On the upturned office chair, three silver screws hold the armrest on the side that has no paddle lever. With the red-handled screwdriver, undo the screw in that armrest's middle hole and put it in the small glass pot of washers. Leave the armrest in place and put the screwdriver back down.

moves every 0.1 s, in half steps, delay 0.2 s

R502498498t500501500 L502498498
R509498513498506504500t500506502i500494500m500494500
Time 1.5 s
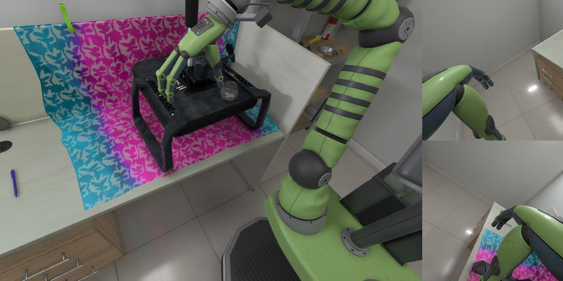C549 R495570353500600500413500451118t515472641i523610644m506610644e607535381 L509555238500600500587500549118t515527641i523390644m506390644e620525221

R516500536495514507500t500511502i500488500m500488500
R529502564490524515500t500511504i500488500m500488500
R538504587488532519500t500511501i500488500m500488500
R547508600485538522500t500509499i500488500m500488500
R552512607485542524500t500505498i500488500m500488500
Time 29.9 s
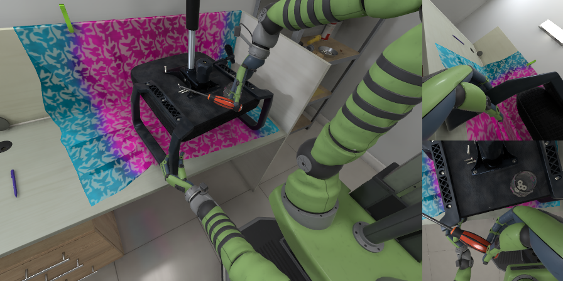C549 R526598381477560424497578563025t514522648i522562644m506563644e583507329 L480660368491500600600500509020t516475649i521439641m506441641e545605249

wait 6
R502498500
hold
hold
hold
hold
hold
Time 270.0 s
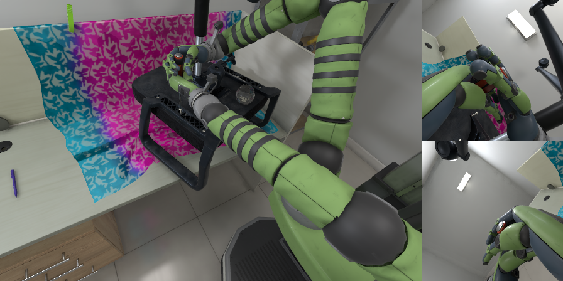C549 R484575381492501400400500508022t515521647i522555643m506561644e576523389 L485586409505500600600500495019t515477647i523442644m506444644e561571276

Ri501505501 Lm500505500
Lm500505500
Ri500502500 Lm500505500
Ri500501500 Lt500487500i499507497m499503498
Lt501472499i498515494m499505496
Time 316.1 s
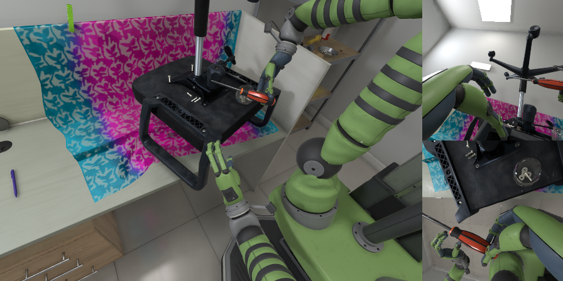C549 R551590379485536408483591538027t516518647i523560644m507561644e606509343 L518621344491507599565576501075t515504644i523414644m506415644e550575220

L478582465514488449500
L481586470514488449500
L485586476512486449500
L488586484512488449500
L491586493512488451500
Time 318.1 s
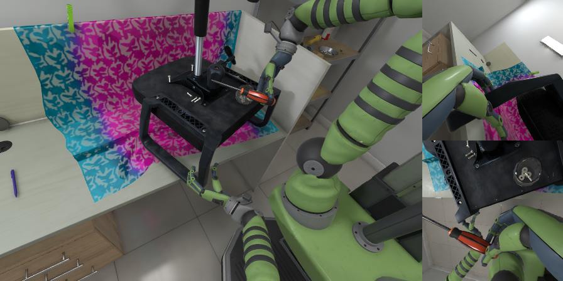C549 R551590379485536408483591538027t515518647i525559644m507561644e605509343 L508660355473500596596500527075t515504644i523414644m506415644e544611232

hold
Lt500496501i500505500m500505500
hold
Lt500496501i500505500m500505500
Lt500496500i500505500m500505500
Li500505500m500505500
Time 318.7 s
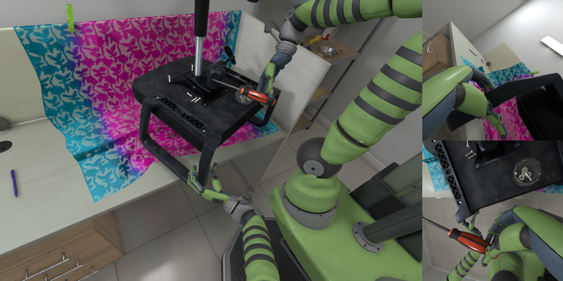C549 R551590379485536408483591538027t515518647i525559644m507561644e605509343 L508660356473500596596500527067t515501645i523419644m506419644e544611232

Lt500496500i500505500m500505500
Lt500495501i500505500m500505500
Lt500495501i500505500m500505500
Lt500495501i500505500m500505500
Lt500496500i500505500m500505500
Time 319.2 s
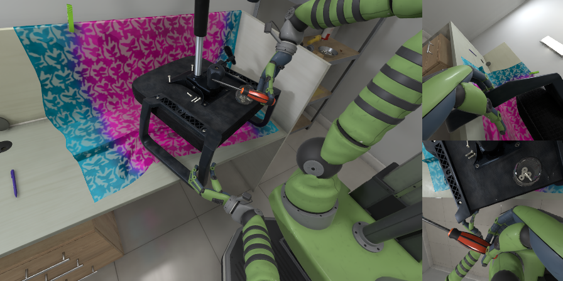C549 R551590379485536408483591538027t515518647i525559644m507561644e605509343 L508660356473500596596500527051t515493646i523428644m506428644e544611232

Lt500496500i500505500m500505500
Rt505536497 Lt500496500i500505500m500505500
Lt500501500i500505500m500505500
Li500505500m500505500
Li500502500m500505500
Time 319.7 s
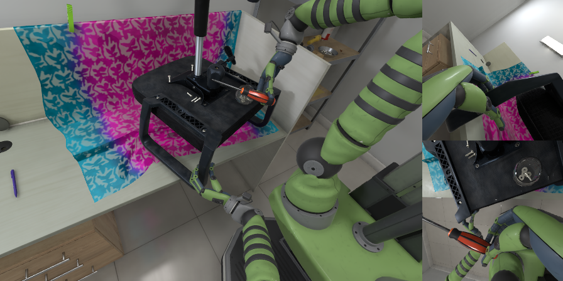C549 R551590379485536408483591538027t516518647i525559644m507561644e605509343 L508660356473500596596500527039t515489646i523435644m506435644e544611232

Li500499500m500505500
Li500499500m500505500
Lm500505500
Lm500505500
Lm500505500
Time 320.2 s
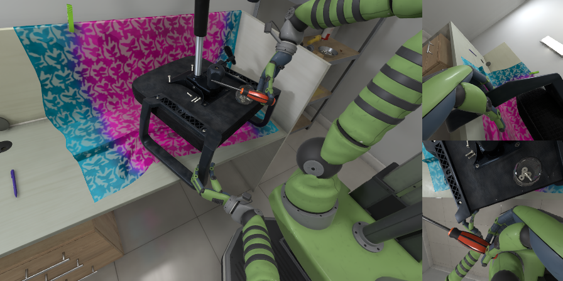C549 R551590379485536408483591538027t516518647i525559644m507561644e605509343 L508660356473500596596500527036t515491646i523436644m506443644e544611232

Lm500505500
Lt500499500i500502499m500501499
Lt500486502i499510497m500504497
Lt501471501i498517494m500508495
Lt501462499i497521492m499512494
hold
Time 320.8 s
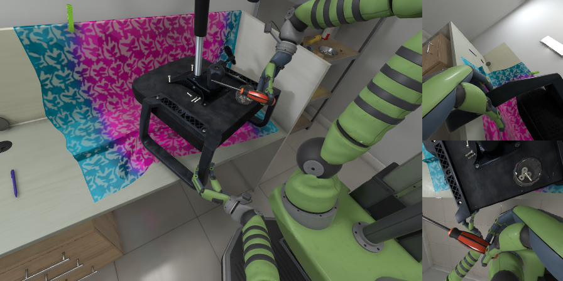C549 R551590379485536408483591538027t516518647i525559644m507561644e605509343 L508660356473500596596500527030t515489647i523439643m506448644e544611232

Lt502469498m499512494
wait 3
L498498498
L496498498500502500500
L494498499
L490498501
L486498502500504500500
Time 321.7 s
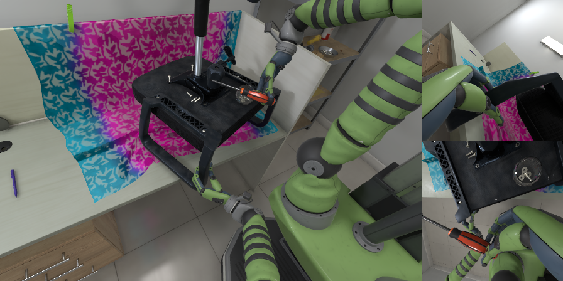C549 R551590379485536408483591538027t516518647i525559644m507561644e605509343 L508660356473500596596500527022t515482648i523440642m505449643e544611232

L479498504
L473498507500506500500i497518493m500510495
L467498510500508502500
L460498513500508502500
L456498515500510500500
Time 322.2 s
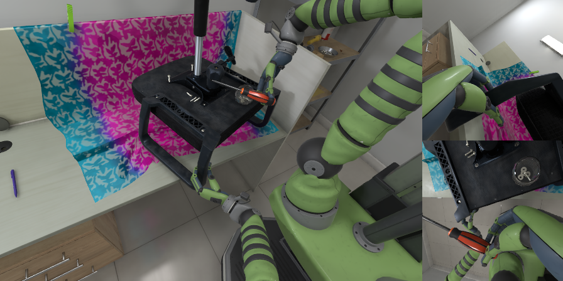C549 R551590379485536408483591538027t516518647i525559644m507561644e605509343 L506660356474500597597500526022t514482648i522441642m505449643e544611232

L452498518500510500500
L447498522500512500500
L445498526500512500500
L442498527500512500500t502470498i499517494m500509496
L442498531500514500500
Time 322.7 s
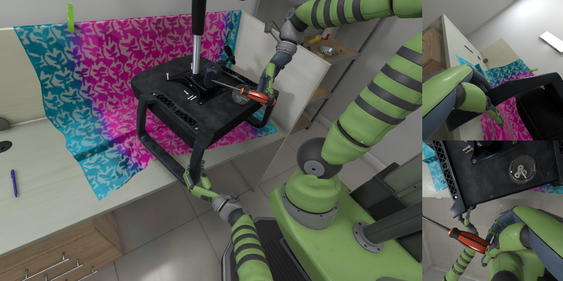C549 R551590379485536408483591538027t516518647i525559644m507561644e605509343 L499660359479500598598500521021t514482648i522441641m506450642e544611233

L442498533500514500500
Rt505536498i495477490m499487495 L441498535498514500500
L445498536498514500500
L447498538498512502500
L451498537500512502500
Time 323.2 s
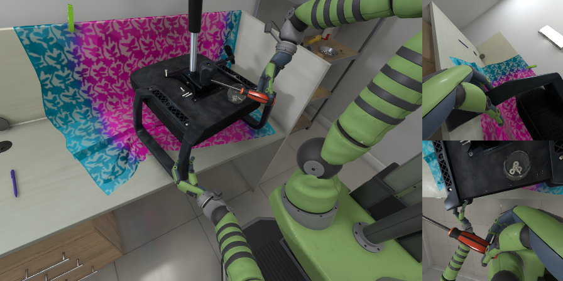C549 R551590379485536408483591538027t516518647i525559644m507561644e605509343 L488660363487499599599499513021t515482648i523441642m506450643e544613236

L455498537500512502500
L460496536500512502500
L466496534500510502500t501471498i497516495m500508497
L470496531500508502500
L476496529500508502500
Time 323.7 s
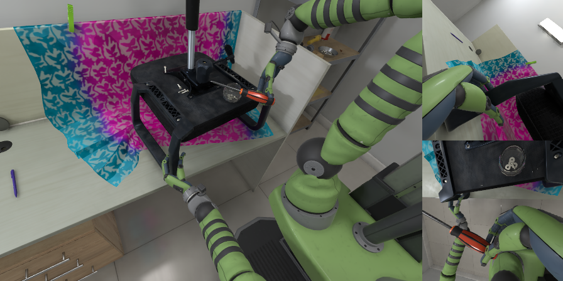C549 R551590379485536408483591539027t517518647i524560644m507560644e605509343 L478660368495500600600500505021t515481648i523441642m506450643e545617242

L481498526
L485498522498506500500
Rt502536498 L491498521
L494498517
L498498516
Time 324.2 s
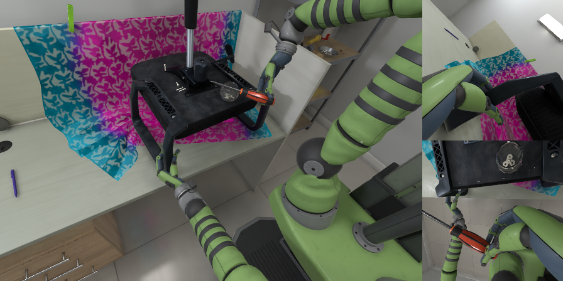C549 R551590379485536408483591538027t517518647i524560644m507560645e605509343 L474660371499500600600500501020t514480648i522440642m506449643e546619246

L500498514500502502500
hold
L503498512
hold
hold
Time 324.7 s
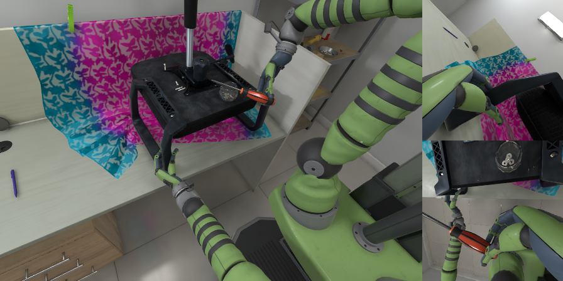C549 R551590379485536408483591538027t516518647i524560644m507560645e605509343 L472660372499500600600500501020t514480648i522440642m506449643e546620247

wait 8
Lt502473498i499516495m499508497
hold
hold
hold
hold
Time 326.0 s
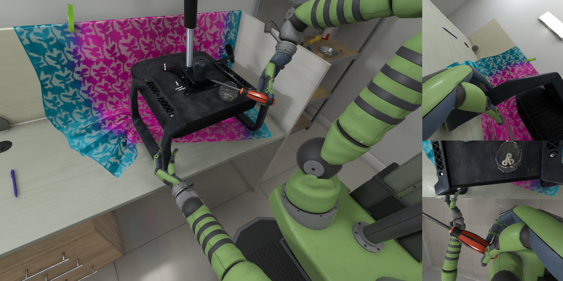C549 R551590379485536408483591538027t516518647i524560644m507560645e605509343 L472660372499500600600500501020t515480648i523440642m506449643e546620248

hold
hold
hold
hold
hold
Rt502535497 Lt502473498i498515496m500507498
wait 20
Lt503473498
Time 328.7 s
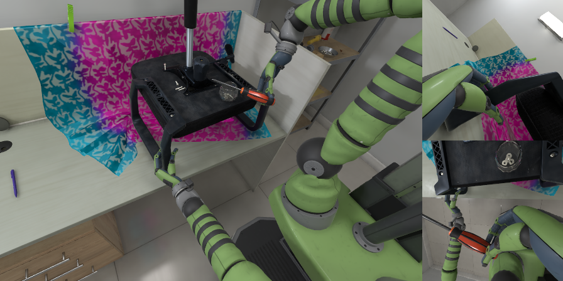C549 R551590379485536408483591538027t515518647i524559644m507560645e605509343 L472660372499500600600500501021t515480649i523439643m506448644e546620248

hold
hold
hold
hold
hold
hold
Rt504535498m499487494
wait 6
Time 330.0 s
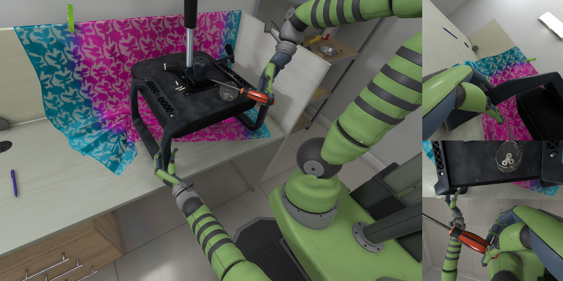C549 R551590379485536408483591538027t516518647i524559644m506560645e605509343 L472660372499500600600500501020t515479649i523439643m506448644e546620248

hold
hold
hold
hold
hold
hold
hold
hold
Lt502473497i498515496m499507497
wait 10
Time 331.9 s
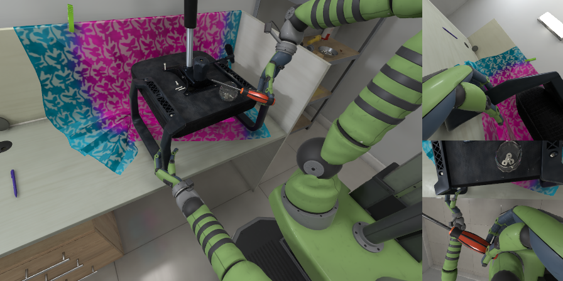C549 R551590379485536408483591538027t516518647i524559644m506560645e605509343 L472660372499500600600500501022t515480648i523438644m506448645e546620248

hold
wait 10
Lt502472498i498517494m500507497
hold
hold
hold
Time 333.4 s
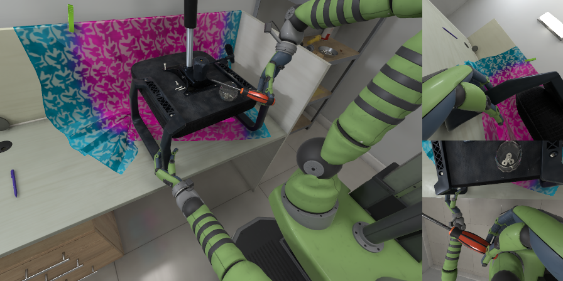C549 R551590379485536408483591538027t516518647i524559644m506560645e605509343 L472660372499500600600500501022t515480648i523439643m506448645e546620248

hold
hold
hold
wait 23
R501498524505504505500 L503496506t501482499i499511497m500504498
R498496554511508509500i496478491m500486493 L504496504t500496500i500503500m500501500
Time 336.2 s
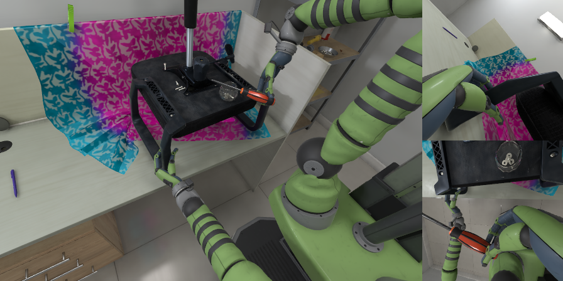C549 R551590379485536408483591538027t516518647i524559644m506560645e605509343 L472660373499500600600500501022t515480648i523439643m506448645e546620248

R497496590518514514500 L502496502t500501500i500499500m500499500
R499496613522518519500 L500496500m500499500
R501496627526520519500 Lt500499501i500498500m500498500
R503498633528522521500 Lt500499500i500497500m500497500
R502500637530522522500 L496498498t500505499i500493500m500491499
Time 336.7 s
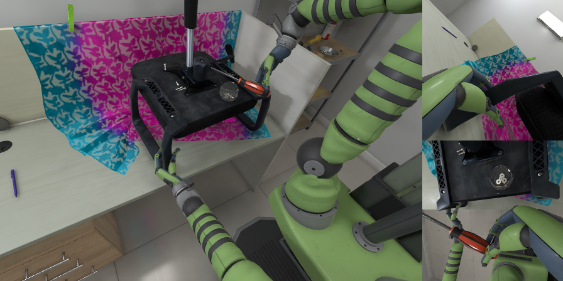C549 R549590393476542413480586547027t516518647i523560644m507560645e603509346 L473660373500500600600500500028t515485648i523437643m506446645e546620248

R502502637530522522500 Lt501512497i500488500m500484499
R500504637530522522500 L496498500t501518496i500485501m500478500
R498506637530522520500 L496498502t501521494i500483500m500481500
R494508636532522520500e447510556 Lt501522498i500485500m500480500
R490508636534524522500e443510556 L498498502t500517498
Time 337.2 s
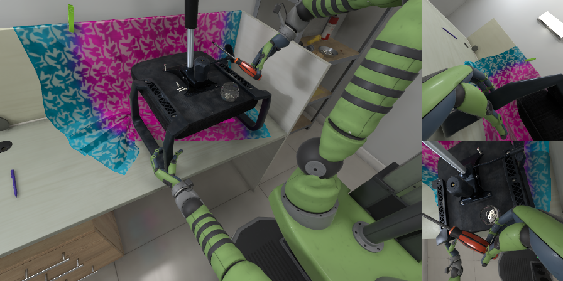C549 R548591419458552426476572565027t516518647i523560644m507560644e597509356 L472660372500500600600500500067t515505644i524421644m506425644e546620248

R482506633536526522500e442512552 L500498500t500507500
R477506630538528523500 L498498498t499493500
R467504627540528523500 Lt500488501
R459504624542528523500 L498498498t500487501
R448500621542528521500 Lt500493500
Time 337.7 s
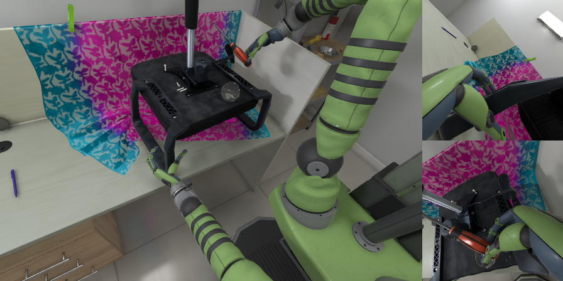C549 R543593446440559446479553582027t516518647i523560644m507560644e587511366 L471660373500500600600500500095t515519643i524409644m506409644e546620248

R438500616542526519500 L496496498t500493501
R427502610543522515500 L494496499t500493501
R417504605545518511500
R409510602545510507500 L492496499t499492502
R406514600544504501500 L493496495
